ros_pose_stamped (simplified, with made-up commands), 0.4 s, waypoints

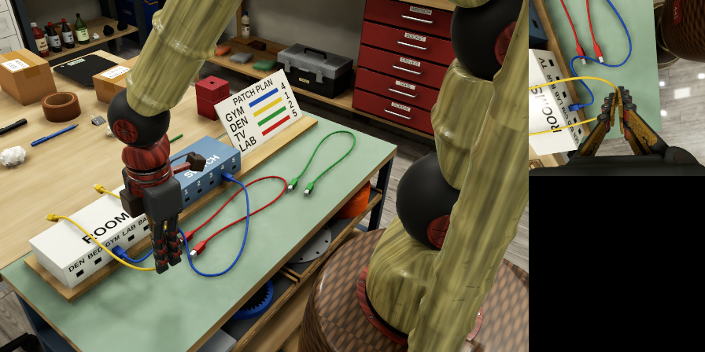R 416 163 83, 0 0 -100, -98 18 0, 4. Base. Camera -49 496 670, 48 -64 -60, -79 -61 0
pose: {position: {x: 0.4161, y: 0.1633, z: 0.0829}, orientation: {x: 0.641, y: -0.767, z: 0.002, w: 0.000}}
gripper: {position: 0.0036}
base: {forward: 0.0000, left: 0.0000, turn_left: 0.000}

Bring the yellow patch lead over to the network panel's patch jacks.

pose: {position: {x: 0.4160, y: 0.1633, z: 0.0828}, orientation: {x: 0.641, y: -0.767, z: 0.002, w: 0.000}}
gripper: {position: 0.0218}
base: {forward: 0.0002, left: 0.0000, turn_left: 0.000}
